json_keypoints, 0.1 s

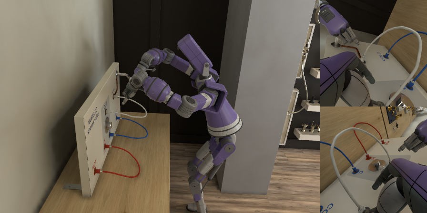R 567 88 1225, 63 -21 -75, 1 97 -26, 28, tips 15 17 124, 15 77 125, 6 43 74, -10 40 66. L 568 324 1225, 58 8 -81, -1 100 10, 25, tips 15 -19 125, 15 -75 126, 7 -43 74, -10 -40 66. Base. Camera 322 1800 1875, 2 -91 -42, -100 -4 3
{"right": {"points": [491.7, 112.4, 1314.8, 566.5, 64.3, 1230.7, 566.9, 110.8, 1218.3], "thumb": [14.8, 16.9, 124.2], "index": [15.2, 76.8, 125.4], "middle": [6.0, 43.1, 74.3], "ring": [-9.7, 40.1, 65.9]}, "left": {"points": [498.4, 313.6, 1322.9, 567.4, 346.3, 1227.5, 567.8, 301.2, 1223.1], "thumb": [14.8, -19.0, 124.6], "index": [15.0, -75.2, 125.6], "middle": [6.5, -43.5, 73.9], "ring": [-10.1, -39.8, 66.5]}, "base": [0.0, 0.0, 0.000]}

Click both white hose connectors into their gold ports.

{"right": {"points": [447.7, 108.0, 1316.3, 526.2, 50.4, 1238.4, 527.3, 115.7, 1220.6], "thumb": [14.8, 3.3, 124.1], "index": [15.3, 90.5, 125.3], "middle": [6.0, 43.1, 74.5], "ring": [-9.8, 40.1, 65.6]}, "left": {"points": [453.1, 314.9, 1323.8, 526.2, 357.4, 1232.4, 526.8, 290.8, 1226.3], "thumb": [14.8, -3.4, 124.6], "index": [15.0, -90.4, 125.6], "middle": [6.5, -43.5, 73.6], "ring": [-10.1, -39.8, 66.6]}, "base": [-0.1, 0.0, 0.000]}
